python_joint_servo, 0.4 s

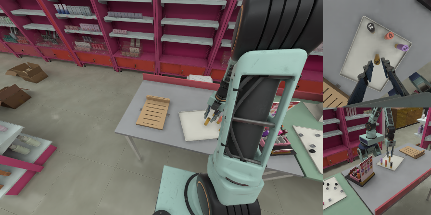R joints -16 27 -29 119 20 39 4, 444 -60 94, 0 0 -100, -49 -87 0, 31. Torso joints 361. Base. Camera -5 151 672, 62 14 -77, 22 -98 0
arm.servo_j([-0.285, 0.466, -0.505, 2.070, 0.348, 0.682, 0.065])
arm.gripper.move(0.031)
torso.move(0.361)
base.move(0.000, 0.000, 0.000)

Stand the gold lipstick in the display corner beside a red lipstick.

arm.servo_j([-0.266, 0.495, -0.486, 2.075, 0.371, 0.649, 0.044])
